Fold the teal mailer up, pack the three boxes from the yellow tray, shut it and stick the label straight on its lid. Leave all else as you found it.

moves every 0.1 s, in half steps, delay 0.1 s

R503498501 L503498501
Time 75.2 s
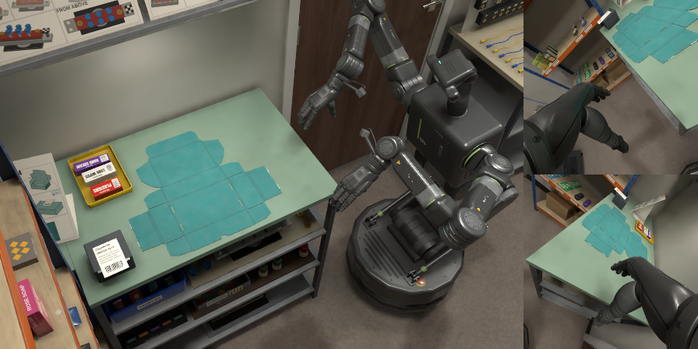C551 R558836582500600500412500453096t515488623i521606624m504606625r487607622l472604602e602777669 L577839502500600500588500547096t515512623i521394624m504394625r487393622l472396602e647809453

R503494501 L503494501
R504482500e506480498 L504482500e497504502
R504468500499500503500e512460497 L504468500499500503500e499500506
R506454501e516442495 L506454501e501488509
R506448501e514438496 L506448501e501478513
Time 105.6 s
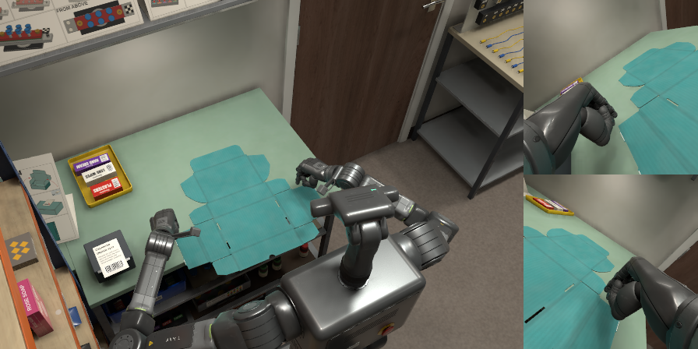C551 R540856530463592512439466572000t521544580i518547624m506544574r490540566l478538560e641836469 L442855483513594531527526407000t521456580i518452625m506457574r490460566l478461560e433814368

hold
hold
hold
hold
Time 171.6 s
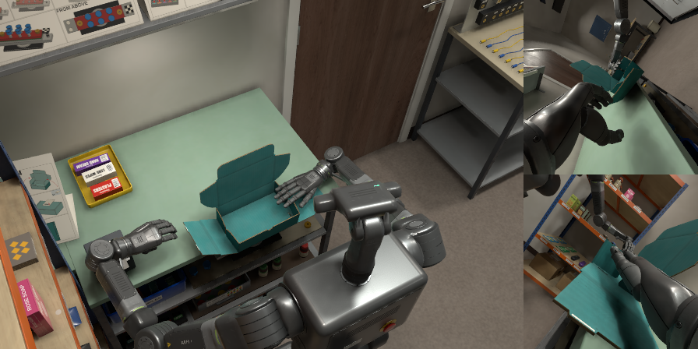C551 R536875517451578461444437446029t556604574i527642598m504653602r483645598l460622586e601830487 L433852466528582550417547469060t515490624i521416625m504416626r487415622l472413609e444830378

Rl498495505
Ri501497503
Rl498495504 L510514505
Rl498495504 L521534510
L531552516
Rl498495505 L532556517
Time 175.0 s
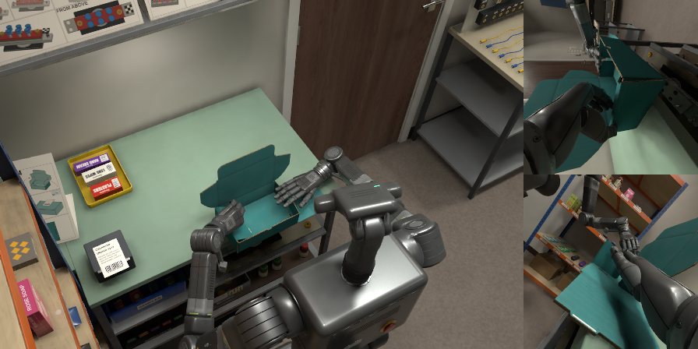C551 R536875516451578461444437446029t556604574i527642598m504653602r483645598l460624584e601829487 L480858491471568568411507455027t509473622i520433624m504428623r488425622l472423609e468850378

Ri502500501l497491508 L507530500491502508500t509474492i500511497r500507500l500507500
Rl497495504 L506528501491502508500i500511498m500506499r500508500l500508500
Ri501500500l499496503 L501520502493502504500t506487497i500506499m500503500r500509500l500509500
R503518498 Lt505495500i500503500m500500501
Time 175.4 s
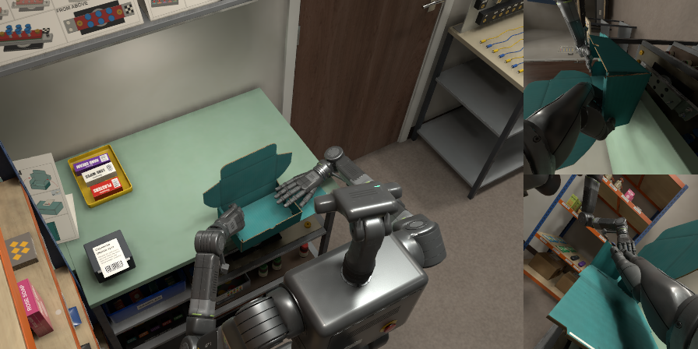C551 R536875517450577461444437446031t556604574i527645596m504653602r483645598l459622587e601829487 L480861491467568565411501454011t510463620i520439623m504435623r488432622l472430609e468850378

Rl500497502 Lt505500502i501500501m500498502
Ri501497503l500497502 Lt503504502i501499501m500496502
R503518498i502499501l500497502 Lt501505501i501498501
Ri502498501l499497501 Lt500501501i500501501m500500501r500503500l501503500
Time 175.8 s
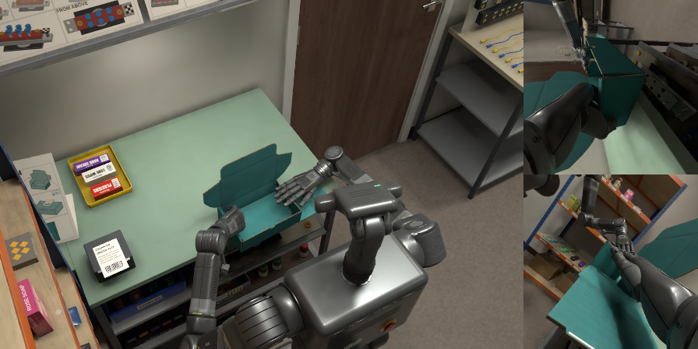C551 R536875517450577461444437447030t556604574i526643598m504653602r483645598l461622587e601830487 L480863491468569564411500455017t513467623i521437624m504433625r488436622l472434609e468850379

R504516495i502500500 L498502501498502504500t499493499i500506499m500504500
Ri503499500 L494502499495504508500t505479493i499513496m500507498
Ri504498501l498498500 L492502495495506510500t506469486i499517493m500509496
Ri504499500l499499500 L495500496495504508500i499515494m500507497
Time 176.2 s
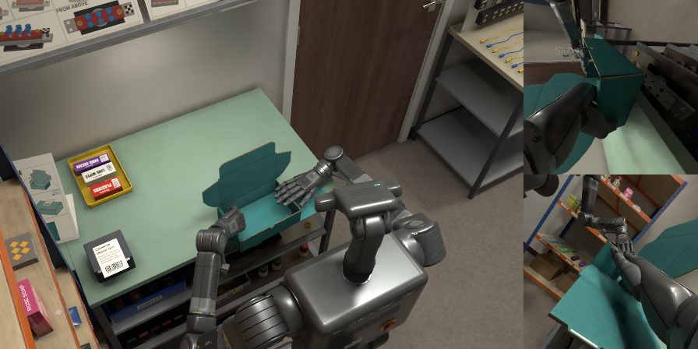C551 R537875517452578460443437447030t556604574i526644596m504653602r483645598l460621586e601830487 L480864491466570563410496456011t513464622i521439624m504437624r488439622l473437609e467849379

R502512496i504498501l499500499 L498498497496500505500t504484494i500511497m500503500r500501500l500501500
R504514495i504499500l500501499 L498498497t504482493i500515495m500503500r500502500l500502500
Ri504498500l500498503 L495498496501500502500t504479490i500518493m500504499
Ri504500498 L492498495502504499500t504475487i499520492m500506498
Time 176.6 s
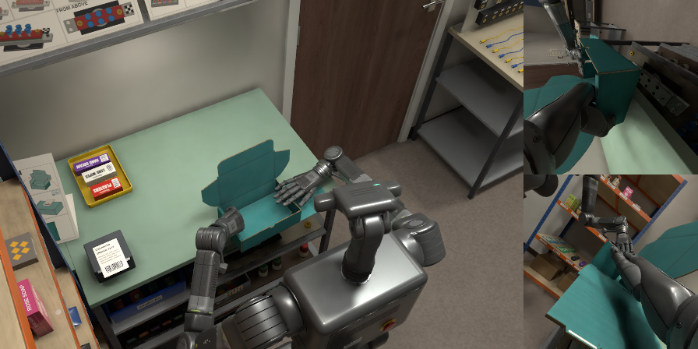C551 R536876517452578460442437448030t556604574i526644596m504653602r483645598l460623583e601829487 L479863490465570562410493457005t514459621i521439625m504440623r488440622l473438609e466849379

R503514493i504499498l499496505 L491496494502506496500t505472484i499523490m500507497
Ri504501497l499496505 L491496494503506493500
Ri503500497 L493496497503506493500t505470484i500526489m501510496r500503500l500503500
Ri502502495l499495506
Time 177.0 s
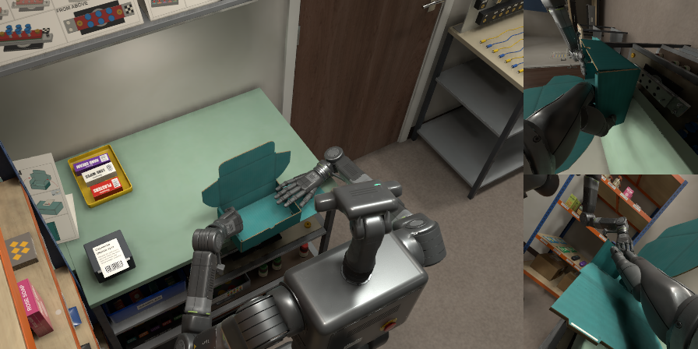C551 R537876517452578460443437447031t556604574i529645594m504653602r483645598l460624582e601830487 L478863490469570565408496460003t514458621i520439625m504440623r488441622l473439609e464848378

R501512497i500501497l499495507 Lm501511496r500504500l500503500
Ri498499502 Lt505470483i500526488r501507497
R501512497i497498504l499494508
R501514497i497498505l499493508
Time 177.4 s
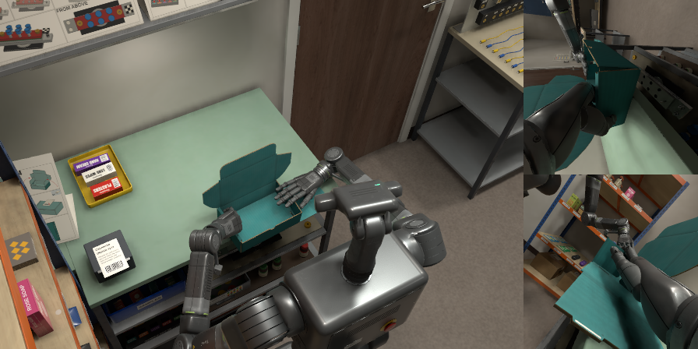C551 R537876517451578461444437446031t556604574i529646592m504653602r483645598l460626581e601830487 L478863490471570565408498462003t514459622i520440625m504441624r488443622l473442609e464847378

Rl499492509
Rl499491510
R500514496497502492500l498491509
Rl498491509 L496500500
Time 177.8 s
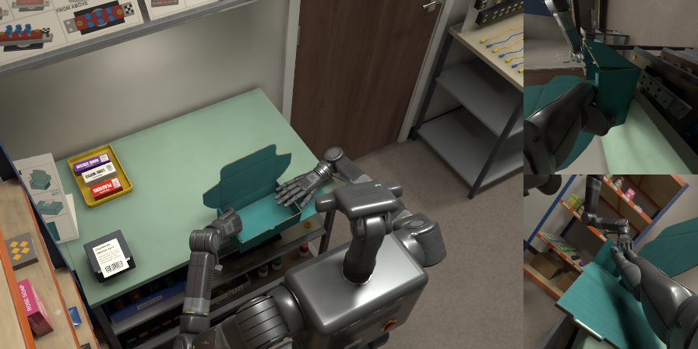C551 R537876517450578461444437446031t556604574i527646593m504653602r483645598l460625583e601829487 L478863490471570565408498462003t514459622i520440625m504441624r488443622l473442609e464847378

Ri500498504l498491509 L503510501497490507500
R502516496i500497504 L510524501494480513500
Ri500496506l498491509 L512528500494480513500t503469483m500510494r500505498
Ri501493508 L509522499
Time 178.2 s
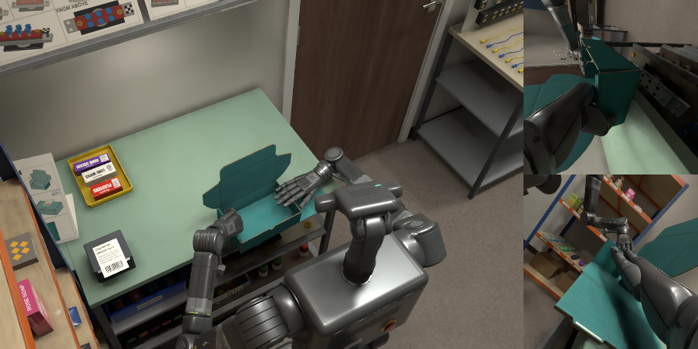C551 R537876517450578462444437446031t556604574i525646593m504653602r483645598l460622585e601830487 L479864490462569562411493455003t513460622i520442625m504442624r488444621l473442609e467850379

R502516499 L504518500t508465480i500522490m500507497
Ri503495506l499493507 L503514498
R501518497i503495505
Ri503496505 L503512501
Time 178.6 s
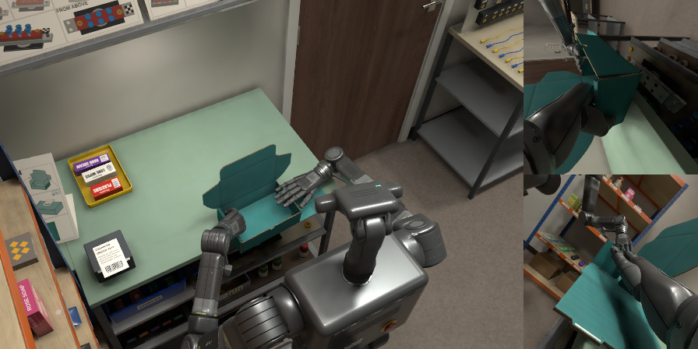C551 R537876517450578461444437446030t556604574i525644596m504653602r483645598l460622586e601830487 L479864489460569560413491452003t511461622i516442624m503443623r487444621l473442609e468850379

R501516497l499494506
hold
Ri503496504l499494506
R503516498i503497504
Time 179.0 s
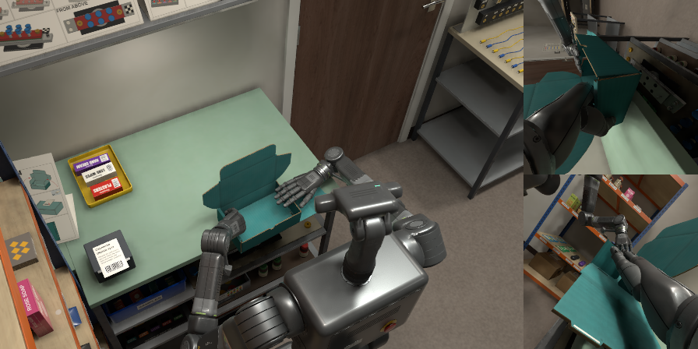C551 R536876517450578461443437447030t556604574i526644597m504653602r483645598l460622586e601830487 L479864489460569560413490452003t511461622i516442624m503443623r487444621l473442609e468850379

R502506499i503497504l499495505 L503510501
R501478497i503496504
R502452499i503494506
R507430503i502497503
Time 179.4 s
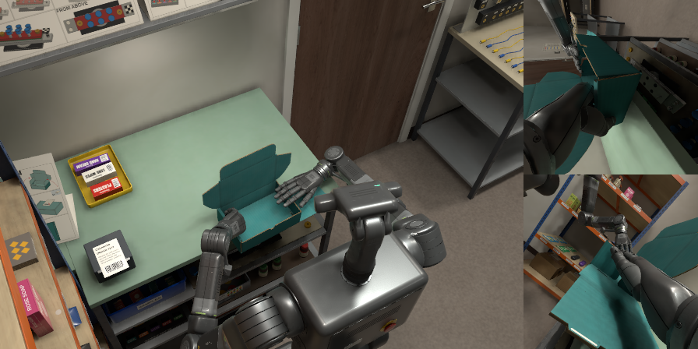C551 R537873516452579461442438447028t556604574i528640601m504653602r483645598l460618590e604831486 L479864489460569560413490452003t511461622i516442624m503443623r487444621l473442609e468850379

R513420509i499503496l501504496
R515420509i498506493l501506494
R514432507i498506493 L503508501
R508458505i499505494 L503502501
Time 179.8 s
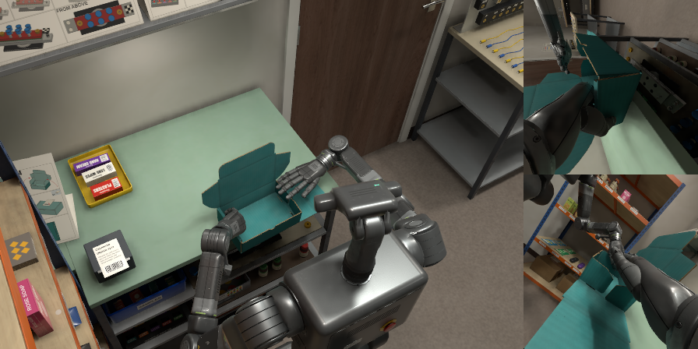C551 R539859518453579461441439447028t556604574i527639603m504653602r483645598l460621587e610830487 L479864489460569560413490452003t511461622i516442624m503443623r487445621l473442609e468850379

L502496503
L496496512500504500500
L491498520500506500500t507465480i503522490
L486498523500508500500t506467481
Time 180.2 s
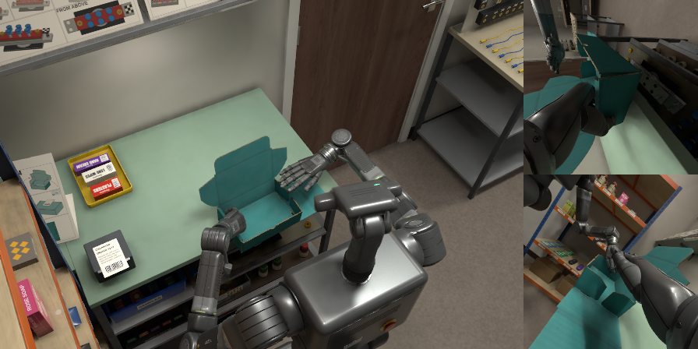C551 R540855518453579461441439447028t556604574i526640601m504653602r483645598l460623585e611829487 L479864491461569560412490454003t513460622i516442624m503443623r487445621l473442609e467849381

L487498518500506500500t504474487i502518493m501505498r500502499
L492502510t502472486i497516494
Lt502468483i496517493m501506497r500502499
Lt503465480i498521490m500508496r501504499
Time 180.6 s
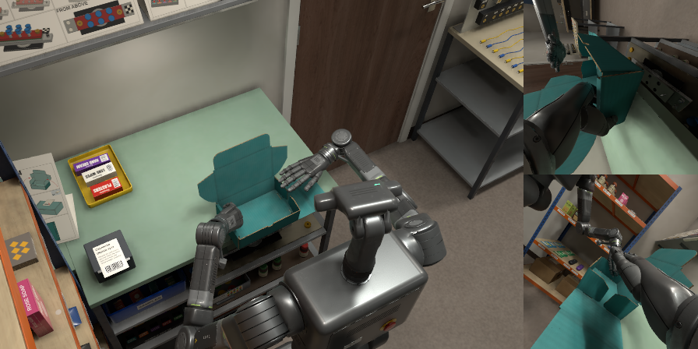C551 R540855518453579461441439447028t556604574i526640601m504653602r483645598l460623585e611829487 L477863494463569562410490457004t515461622i521442625m504443624r487445621l473442609e465848383

Lt503466480i499522490
Lt503465481i498523490m500510496r501504499l500503500
L499508498t501472486i498518493m501507497r500503499
L499512498t500479491i499515495m501505498r500502499
L498518497t498485494i497510497m501503499r500501500
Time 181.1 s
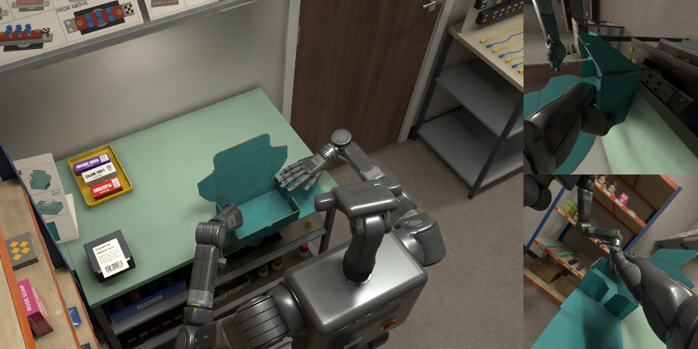C551 R540855518453579461441439447028t556604574i526640601m504653602r483645598l460623585e611829487 L477863494463569562410491457004t514461623i522442625m504443624r487445621l473445609e465848383

L498522497t498488496i499509497m500502499
L497524499t498490497i500508498m500502500
L497524499t499492498i500507498m500502500
L497524499t501492498i500506498m500501500r500501500
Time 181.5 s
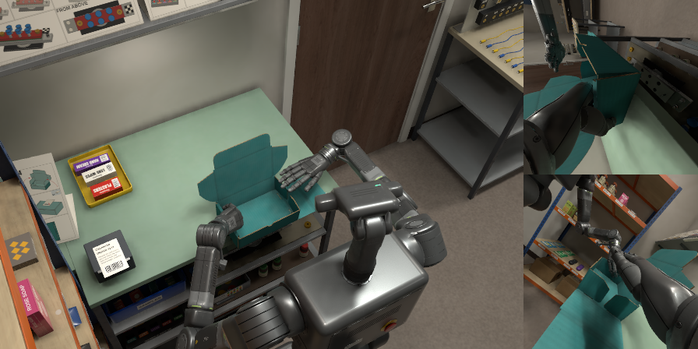C551 R540855518453579461441439447028t556604574i526640601m504653602r483645598l460623585e611829487 L478865494463569562410491457006t509463623i521442626m504443624r487445622l473445609e466848382

L497520499t503493498
Lt504493498i500505498
L496512498i500505499
hold
Lt504493499
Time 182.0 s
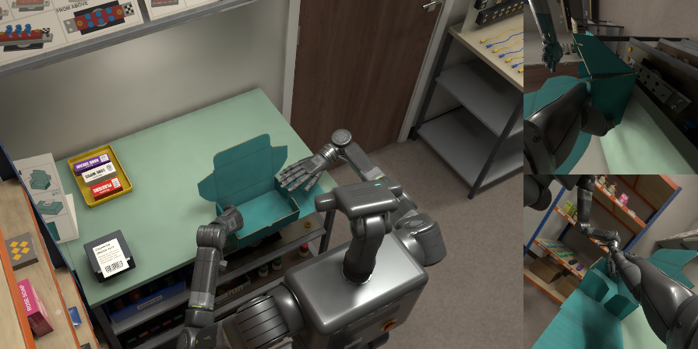C551 R540855518453579461441438447028t556604574i526640601m504653602r483645598l460623585e611829487 L478867494463569562410491457006t510464624i521442626m504443624r487445622l473445609e466848382

hold
L496512498t505493499
L496518498
L496522498t504493498
L496526498
L496526498t503493498i499504498m501500500r500502499
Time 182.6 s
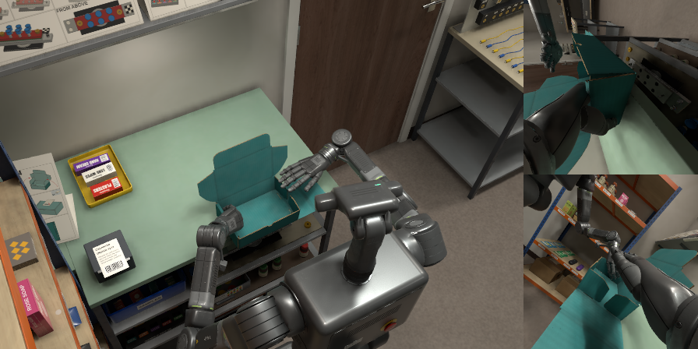C551 R540855518453579461441438447028t556604574i526640601m504653602r483645598l460623585e611829487 L478867494463569562410491456006t511464624i521442626m504443624r487445622l473445609e466848383

L495528496
L495528496499502503500
hold
hold
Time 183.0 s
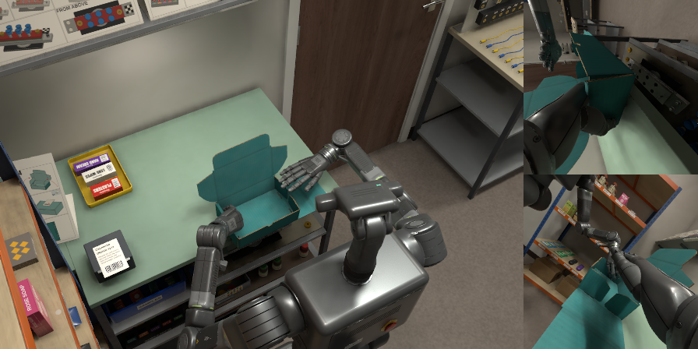C551 R540855518453579461441438447028t556604574i526641601m504653602r483645598l460623585e611829487 L478868494463570561410491456007t511464624i521443625m505443624r487446621l473445609e466848383

hold
hold
Ri500499500 L496528498
Ri500503496 L496532498
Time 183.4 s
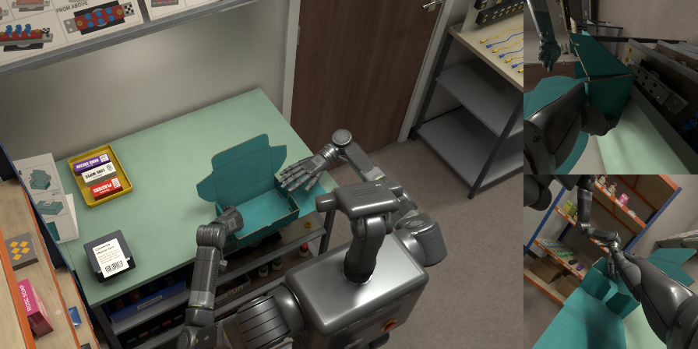C551 R540855518453579461441438447029t556604574i526641601m504653602r483645598l460623585e611829487 L478868494463571560410490457007t511464624i520443625m505443624r487446621l473445609e466848383

L495532496
L495534496
hold
L495534496
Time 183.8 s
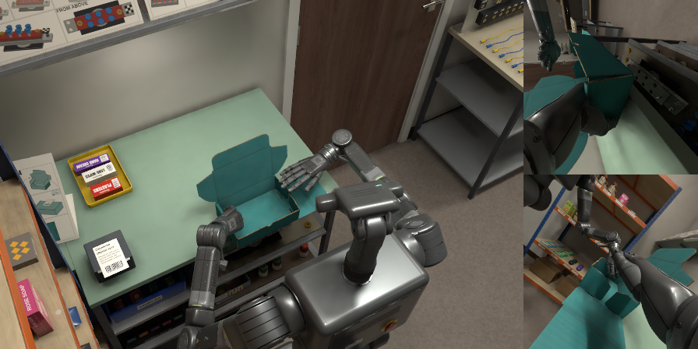C551 R540855518453579461441438447029t556604574i526641601m504653602r483645598l460623585e611829487 L478868494463571560410491456007t511465624i520443625m505443624r487447621l473445609e466848383

Ri500499500
Ri501503496
hold
hold
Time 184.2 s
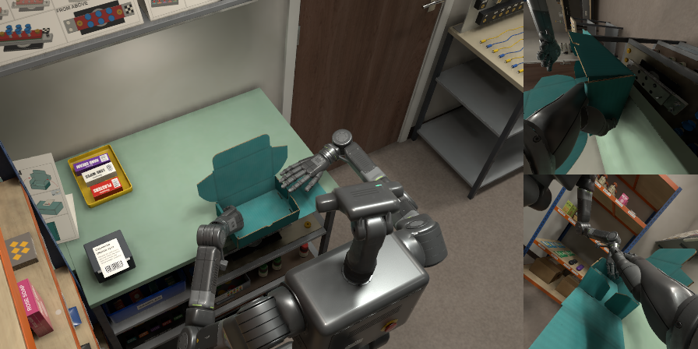C551 R540855518453579461441438447028t556604574i526639602m504653602r483645598l460623585e611829487 L478868494463571560411491456007t511465624i520443625m505443624r487447621l473445609e466848383

L492532495503502505500t505490497i500505499
Ri500499500 L492532495501502509500t505488497i500506499
Ri500503496 L492530495500502512500
L491528494499502513500i500506498
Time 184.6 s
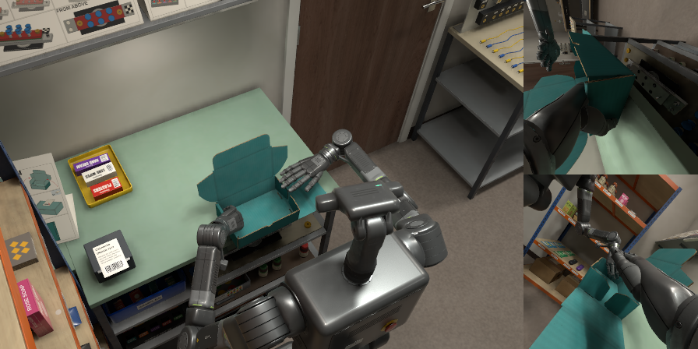C551 R540855518453579461441438447028t556604574i526639602m504653602r483645598l460623585e611829487 L478868494462571559411489456006t512464624i520443625m505443624r487447621l473445609e466848384

L491528494499502513500
L490528495497502514500t504489496
L488528493496502512500
Ri500499500
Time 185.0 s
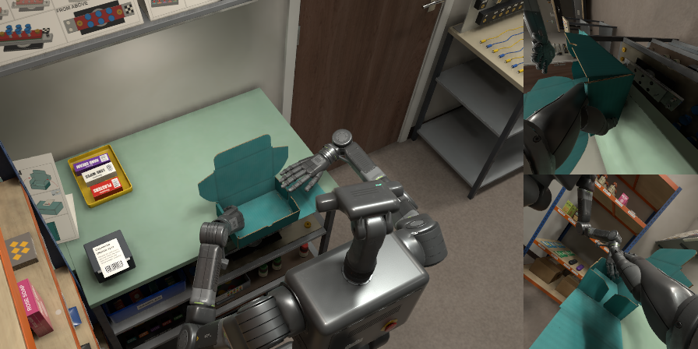C551 R540855518453579461441438447029t556604574i526641600m504653602r483645598l460623585e611829487 L478868494459570558411483458006t512464624i520442625m505443624r487447621l473445609e466847385

Ri500503496 L488530493
hold
hold
hold
